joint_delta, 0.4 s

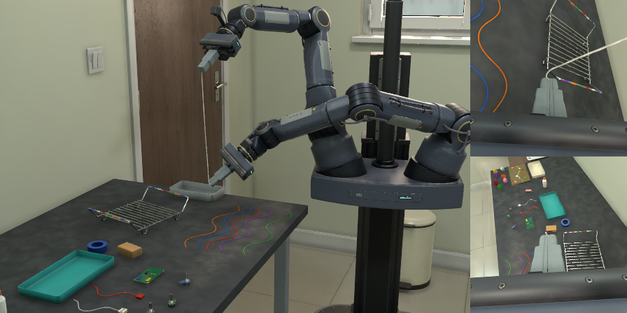R joints 17 -29 -17 100 -10 43 -20, 312 -528 463, 74 -35 -58, -42 -91 1, 0. L joints -61 92 37 55 -111 39 128, 278 -516 109, 45 -68 -58, -36 -73 58, 0. Torso joints 517. Camera 1938 -66 677, -94 -21 -27, -22 98 -1

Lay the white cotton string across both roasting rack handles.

R502480492520501485497500 L497508500487501495498500
